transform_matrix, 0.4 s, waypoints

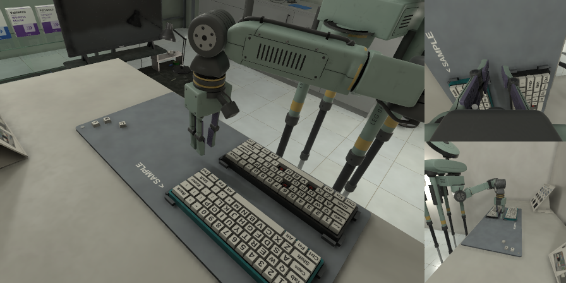R 656 -29 65, -1 0 -100, -100 2 1, 26. Camera 949 334 440, -51 -59 -62, -79 60 8
matrix: -0.021 -1.000 -0.005 0.656 -1.000 0.021 0.003 -0.029 -0.003 0.005 -1.000 0.065; gripper: 0.026

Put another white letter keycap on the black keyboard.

matrix: -0.109 -0.994 0.003 0.719 -0.994 0.109 0.003 -0.160 -0.003 -0.003 -1.000 0.063
